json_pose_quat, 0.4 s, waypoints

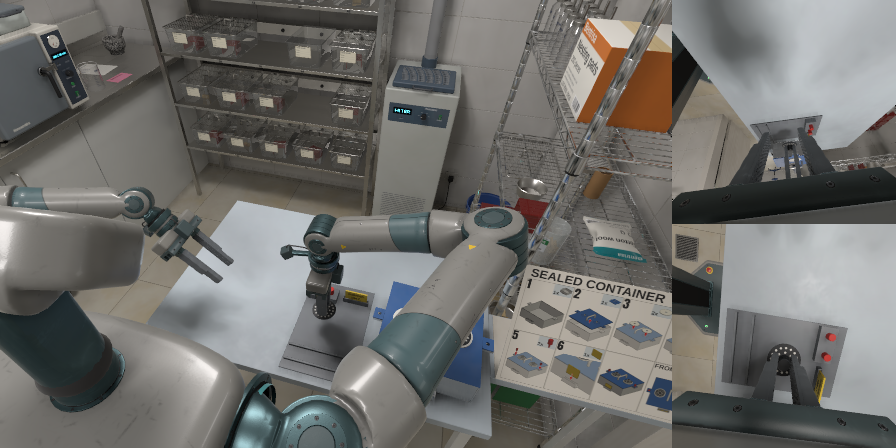R 502 -113 92, 0 0 -100, 100 2 0, 21. L 494 159 158, 1 -71 -70, 100 2 0, 50. Base. Camera -52 -285 912, 71 19 -68, 27 -96 2
{"right": {"position": [0.502, -0.113, 0.092], "rotation": [0.001, 0.701, 0.713, 0.002], "gripper": 0.021}, "left": {"position": [0.494, 0.159, 0.158], "rotation": [0.274, 0.646, 0.659, -0.271], "gripper": 0.050}, "base": [0.000, 0.000, 0.000]}

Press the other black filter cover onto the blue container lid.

{"right": {"position": [0.516, -0.260, 0.142], "rotation": [0.000, 0.701, 0.713, 0.000], "gripper": 0.013}}
